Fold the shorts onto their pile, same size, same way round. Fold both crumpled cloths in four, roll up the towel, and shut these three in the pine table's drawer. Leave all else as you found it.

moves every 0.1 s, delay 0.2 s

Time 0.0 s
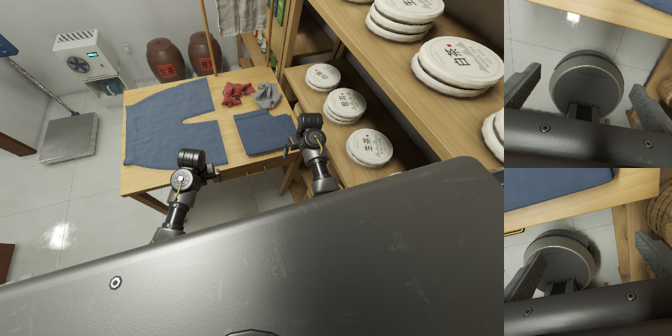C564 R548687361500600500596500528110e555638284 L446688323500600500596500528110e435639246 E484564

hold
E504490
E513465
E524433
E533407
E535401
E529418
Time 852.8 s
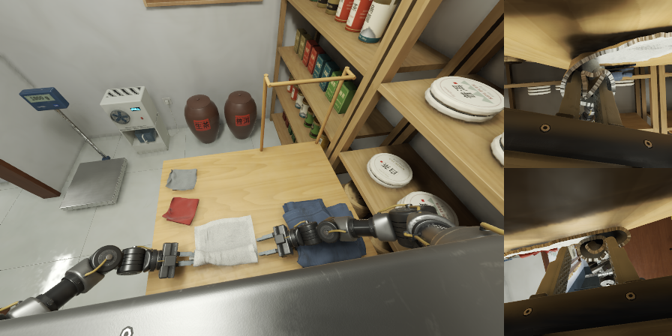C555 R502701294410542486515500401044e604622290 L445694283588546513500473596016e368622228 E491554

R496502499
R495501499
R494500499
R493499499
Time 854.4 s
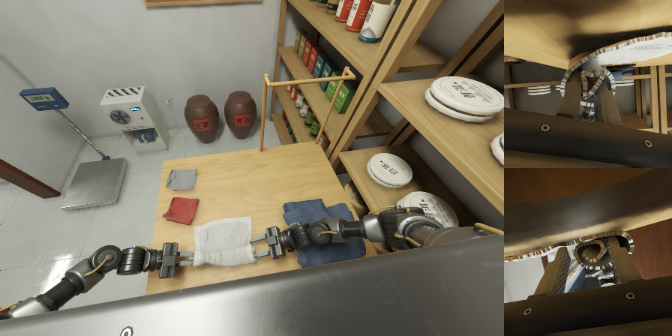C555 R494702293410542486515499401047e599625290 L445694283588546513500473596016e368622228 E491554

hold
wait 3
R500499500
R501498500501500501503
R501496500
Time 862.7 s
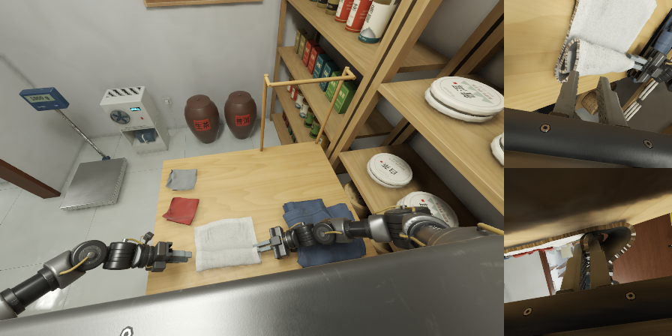C555 R498700292410540485516500401007e601623290 L437688283576565509560425528023e357610231 E491554

L500498500515514505500
L500498500515515505503
L500498500516515504500
L499498501516514504500
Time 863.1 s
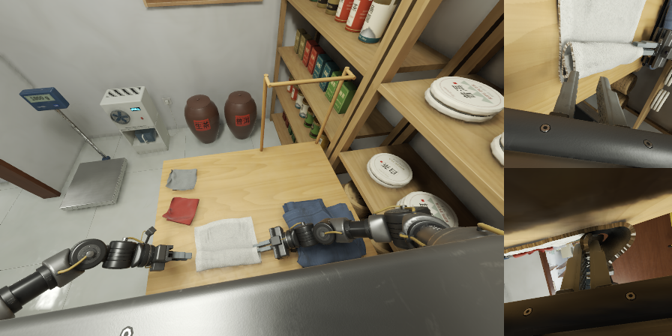C555 R498700292410540485516500401007e602623290 L437687283573568509568426501023e356609232 E491554

L499499501516514505500
L499499501515514505500
L500499500515515505500
L500499500515515504503
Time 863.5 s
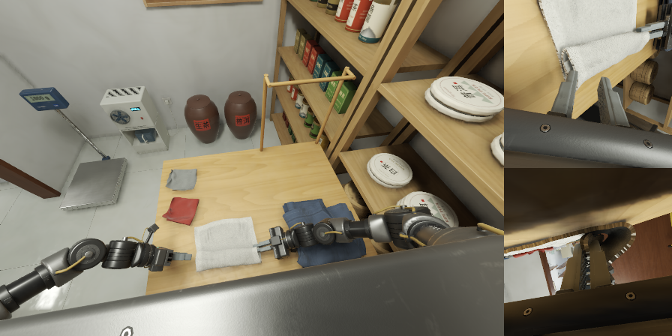C555 R498700292410540485516500401007e602623290 L437686283570570510569435469026e355607233 E491554

L500500500515515503500
L500500500515515502500
L500500500515515502500
L500499500515515502500
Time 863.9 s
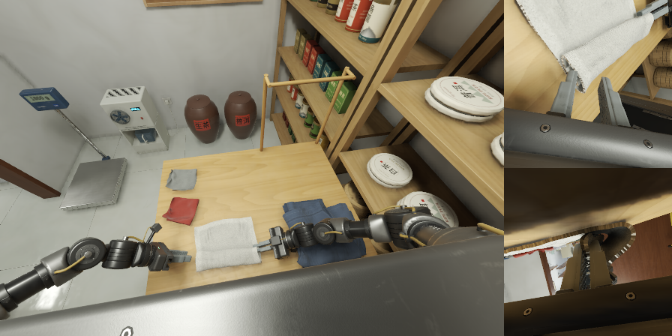C555 R498700292410540485516500401007e601623290 L437686283569572510565445447029e355607233 E491554

L500499500515515502500
L500499500515516502500
L500500500515516503503e497496505
L499500500515515503500
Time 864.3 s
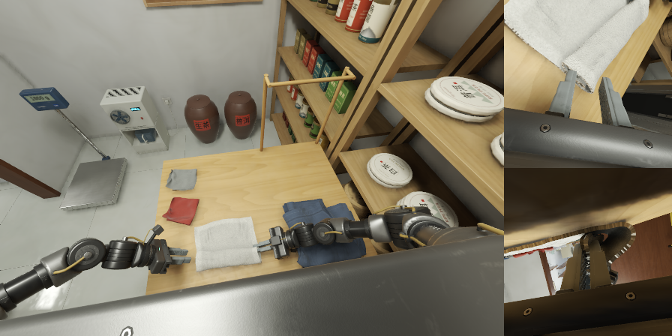C555 R498700292410540485516500401007e601623290 L437686283569572510553460426029e354606234 E491554

L500500500515515502504
L500499500515516502500
L500499500515516502500
L499499500515516502500
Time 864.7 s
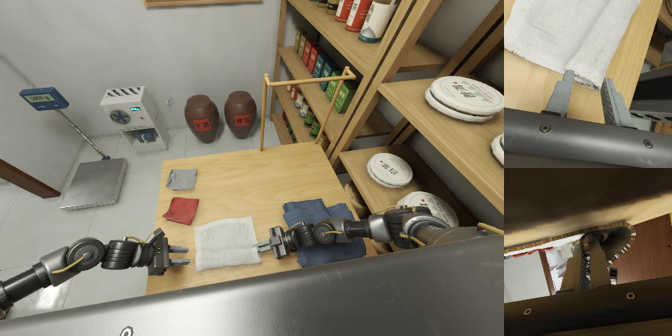C555 R498700292410540485516500401007e602623290 L437686283569572511537478410034e353605235 E491554

L499500500515515502500
L499500500515515502500
L500500499515515502503
L500500500515515502500
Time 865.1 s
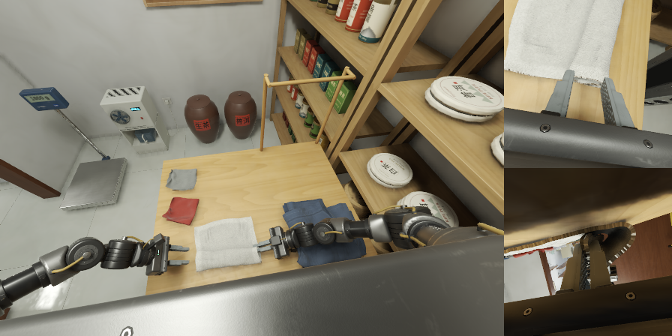C555 R498700292410540485516500401007e602623290 L437686283569572510518497402034e353604235 E491554

L500500500515515502504
L500500500515515502500
L500500499516516501500
L500500500516515501500
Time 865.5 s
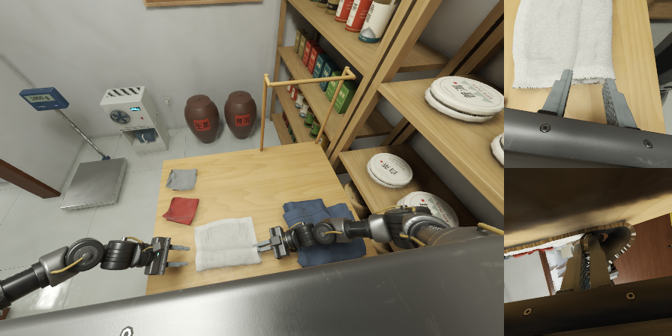C555 R498700292410540485516500401007e602623290 L436686283569571511498517402038e353603236 E491554

L500500500516515501500
L500501500515515501503
L500501500515515501500
L500501500515515501500
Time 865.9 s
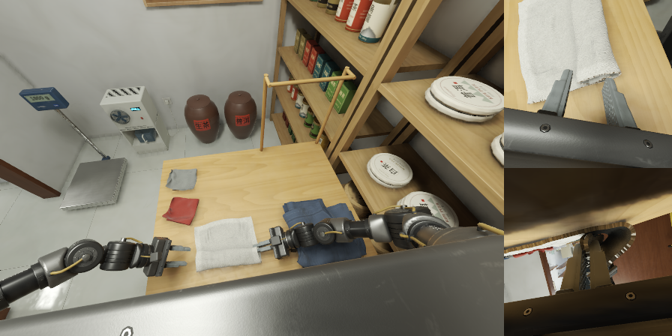C555 R498700292410540485516500401007e602623290 L436686283570570512476539411041e352603236 E491554

L500501500516515501500
L499501500516515501500
L499501500516515501500
L500501500516515501500
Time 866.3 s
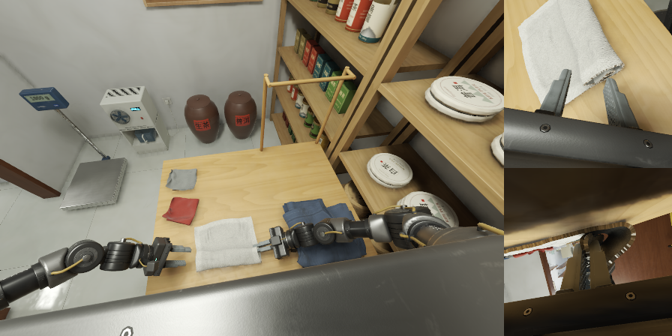C555 R498700292410540485516500401007e602623290 L436686283571569512461553425041e352603236 E491554

L500502500515515501503
L500502500515515501500
L500502500516515501504
L500501499516514501500
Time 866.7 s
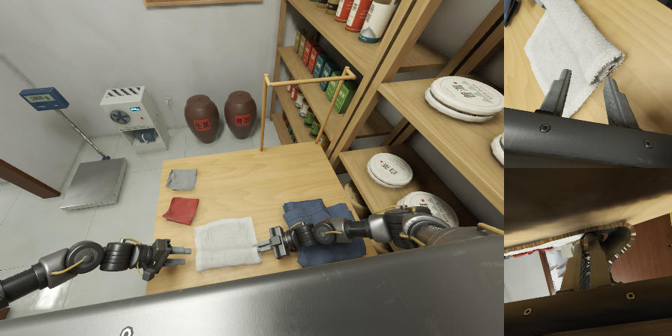C555 R498700292410540485516500401007e602623290 L436687283573568512447566447041e352602237 E491554

L500502500517513500505
L499502500517513500500
L499503500518513500500
L500502500517513500500
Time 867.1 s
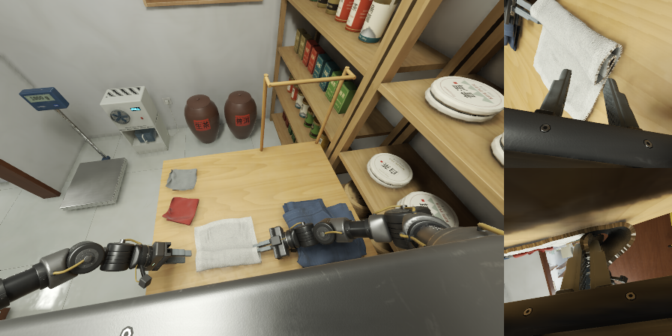C555 R498700292410540485516500401007e602623290 L436687283575565512438575476046e352602237 E491554

L500503500517513499500
L500504500517513499500
L500504500518513499503
L500504500517513500500
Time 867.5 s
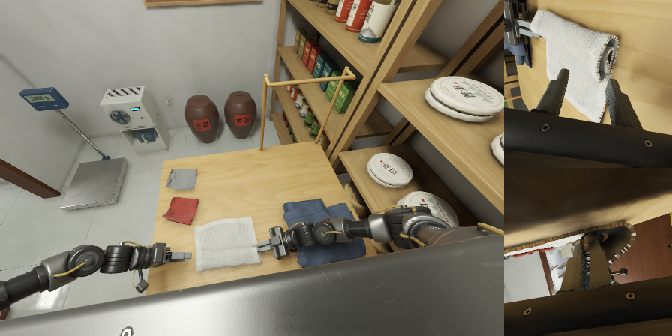C555 R498700292410540485516500401007e602623290 L436688283577563513436577501046e352603237 E491554

L499504500517513500500
L500504500517513500500
L499505500518513499500
L500505500518513499500
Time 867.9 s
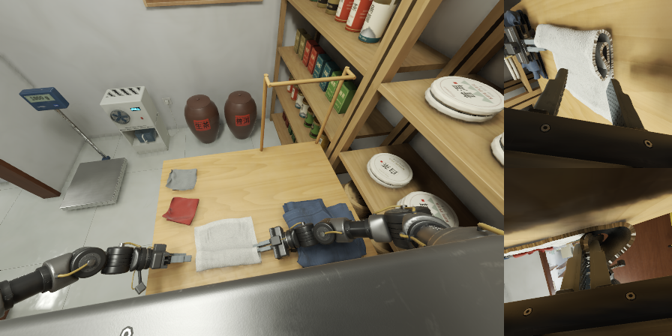C555 R498700292410540485516500401007e602623290 L436690283579559514440574529049e353603238 E491554

L499505499517513500503
L500505500518512500500
L500506500518512500504
L500506500519511499500
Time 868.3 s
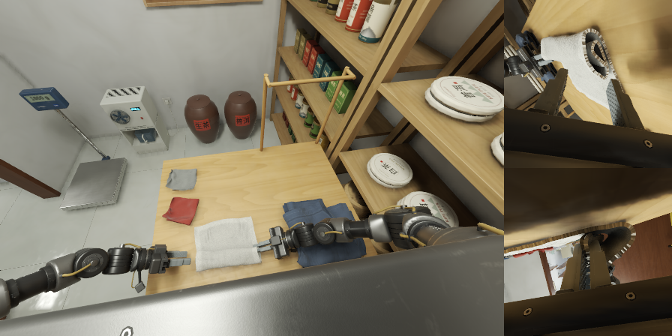C555 R498700292410540485516500401007e602623290 L436692283582555513447565555049e354605239 E491554

L500505500519510499500
L499506500519510498500
L500506500518510499500
L500505500512506499500
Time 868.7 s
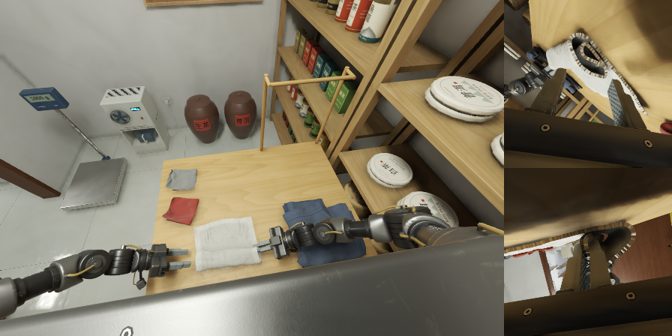C555 R498700292410540485516500401007e602623290 L435694283584552514458548577053e355606240 E491554

L500502500505503500500
hold
hold
hold
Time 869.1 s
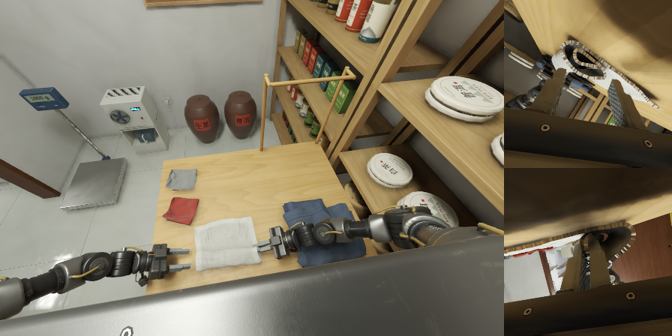C555 R498700292410540485516500401007e602623290 L435696282586548515466535587053e356608241 E491554

L500503500507503499500
L500505500514507499503
L500508499519510499500
L500508500519510499500
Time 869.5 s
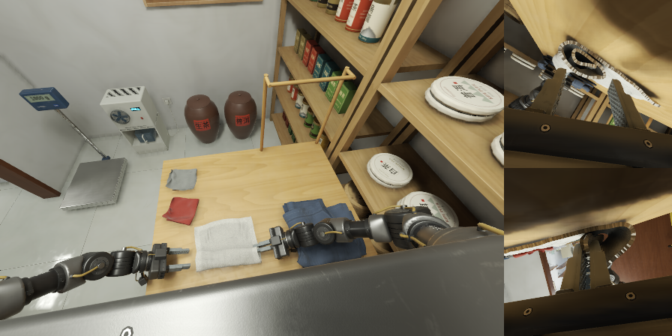C555 R498700292410540485516500401007e602623290 L435696283587547515468531590053e357608241 E491554

L500508500517509499500
L500506499514508499500
L500504499511506499500
L500503499507504499500
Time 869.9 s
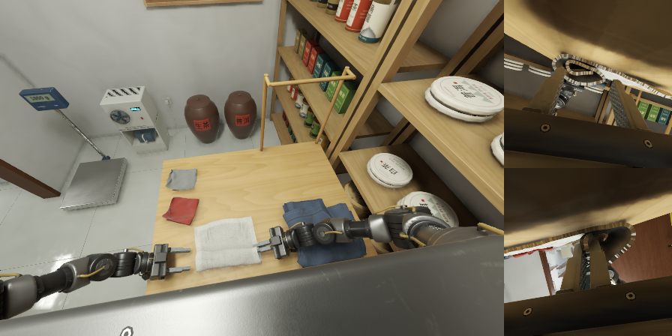C555 R498700292410540485516500401007e602623290 L435699283589542514480509598056e359610243 E491554

L500502500504502500500
hold
hold
hold
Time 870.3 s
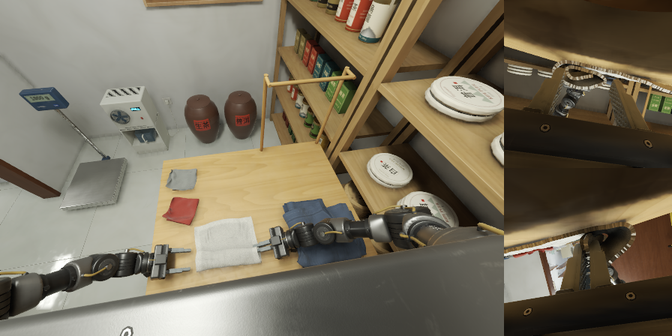C555 R498700292410540485516500401007e602623290 L435700282590540514485500599056e360611245 E491554

L500500500499500501500
L500501500499500502503
L501501500499500504500
L502502500500499505505
L503502501499499506500
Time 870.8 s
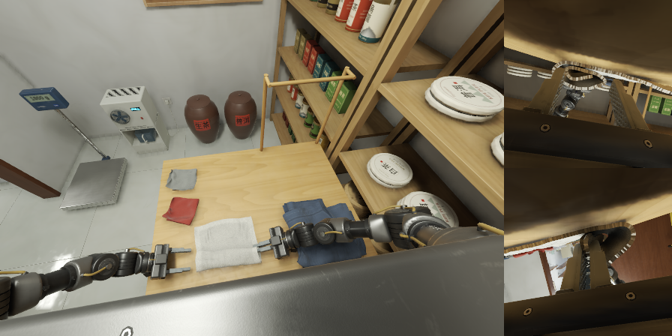C555 R498700292410540485516500401007e602623290 L435701282590542513485501599057e360611245 E491554

L504502500499500507500
L504502501499500508500
L504502500499500508500
L504501501499500506500
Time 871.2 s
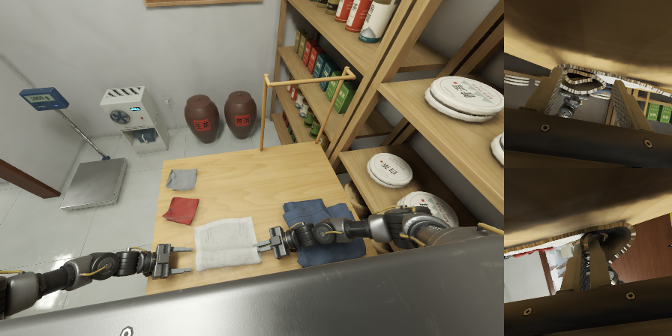C555 R498700292410540485516500401007e602623290 L436701283586549513485500599061e359610245 E491554

L505500501499500503503
L506500501499500502500
L506501501
L505500501500500502500
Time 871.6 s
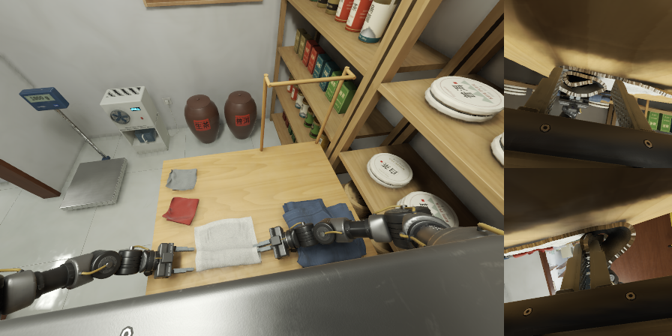C555 R498700292410540485516500401007e602623290 L438702283582555513484501599061e359609245 E491554

L505500501
hold
L503500500
L501500500
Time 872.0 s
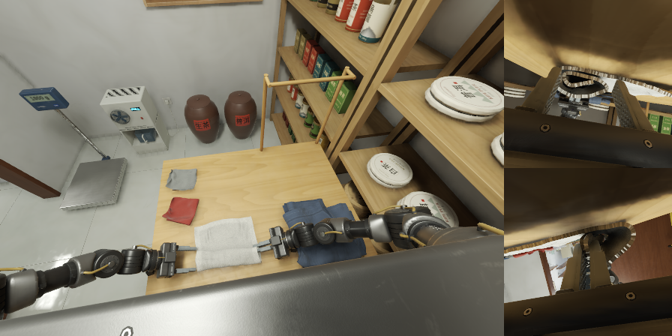C555 R498700292410540485516500401007e602623290 L440702283581557513484500599064e359609246 E491554

hold
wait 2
L501500500
L502500500
L503500501
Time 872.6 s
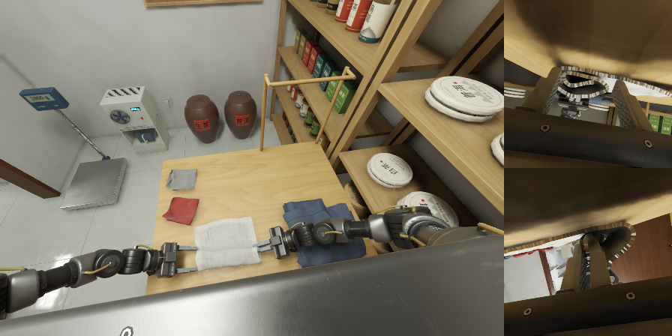C555 R498700292410540485516500401007e602623290 L440702283581557513484500599064e359609246 E491554

L503499501500500499500
L504499501501501498497
L504499500501501497509
L504499500501500496500
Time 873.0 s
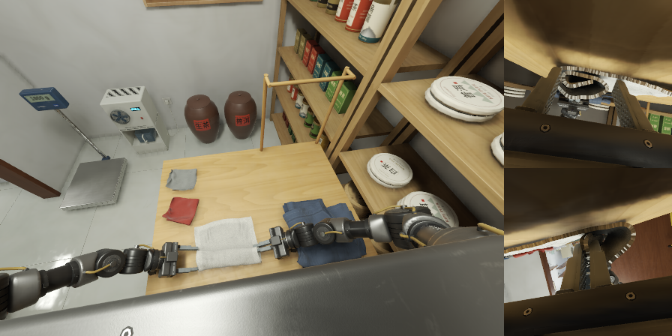C555 R498700292410540485516500401007e602623290 L441702284582556513485500599064e360610246 E491554

L503497500501500495500
L503496501501500494500
L502496501501500493500
L503498500501500494500
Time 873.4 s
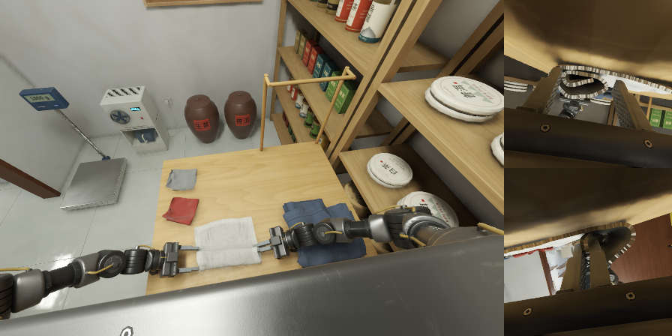C555 R498700292410540485516500401007e602623290 L443701284585552513485500599063e361611246 E491554

L504499500501500496500
L505499500500500497500
L505499501500500497500
L505499501500500497500
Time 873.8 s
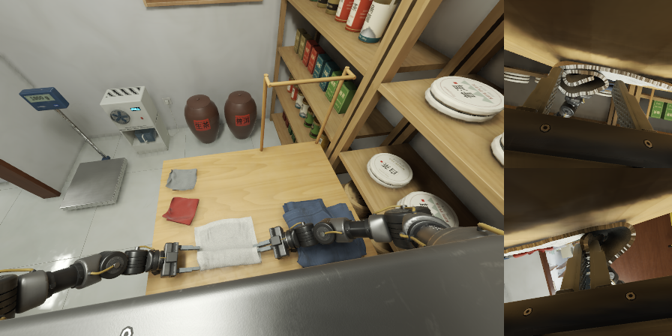C555 R498700292410540485516500401007e602623290 L444700284588545513485500599063e362613246 E491554

L504500501501500497500
L503500501
L503500500500500498500
L502499500500500499500
